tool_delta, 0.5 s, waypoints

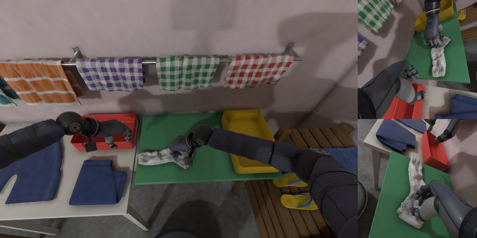R 8 680 342, 11 99 -5, -91 12 40, 25, tips 15 27 124, 21 67 125, 4 67 126, -13 67 122, -28 69 109. L -240 585 361, 0 100 0, -79 0 -61, 38, tips 15 -21 124, 21 -74 125, 4 -73 125, -13 -74 121, -28 -75 109. Base. Head 0 50. Camera 1528, 0 77 64, 100 0 0

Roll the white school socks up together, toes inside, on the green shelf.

R498517495474500500511t500494500i500505500m500505500r500505500l500506500 L500500500500500500499t500500500i500500500m500500500r500500500 B500500500 E501500
